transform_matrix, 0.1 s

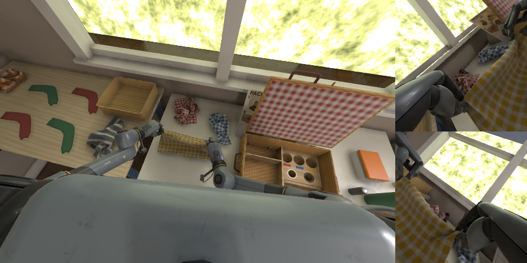R 417 -23 858, 62 17 -76, 73 21 65, 0, tips 17 43 121, 24 57 124, 6 55 123, -14 43 57. L 466 251 859, 25 -17 -95, -80 52 -30, 0, tips 17 -39 124, 24 -52 125, 6 -44 122, -14 -43 56. Base. Head 6 63. Camera 113 6 1601, 45 5 -89, 10 -99 0
right matrix: -0.271 0.733 0.623 0.417 0.963 0.210 0.171 -0.023 -0.005 0.647 -0.763 0.858; gripper: 0.000; thumb: 0.017 0.043 0.121; index: 0.024 0.057 0.124; middle: 0.006 0.055 0.123; ring: -0.014 0.043 0.057
left matrix: -0.546 -0.801 0.245 0.466 -0.838 0.519 -0.169 0.251 0.008 -0.298 -0.955 0.859; gripper: 0.000; thumb: 0.017 -0.039 0.124; index: 0.024 -0.052 0.125; middle: 0.006 -0.044 0.122; ring: -0.014 -0.043 0.056
base: 0.000 0.000 0.000
head: 0.101 1.098

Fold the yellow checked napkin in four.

right matrix: -0.254 0.754 0.606 0.430 0.967 0.198 0.159 -0.024 -0.001 0.627 -0.779 0.844; thumb: 0.018 0.055 0.116; index: 0.023 0.050 0.121; middle: 0.006 0.050 0.121; ring: -0.013 0.042 0.057
left matrix: -0.545 -0.801 0.246 0.481 -0.838 0.519 -0.167 0.250 0.006 -0.298 -0.955 0.845; thumb: 0.019 -0.062 0.115; index: 0.023 -0.037 0.119; middle: 0.006 -0.038 0.119; ring: -0.013 -0.043 0.056
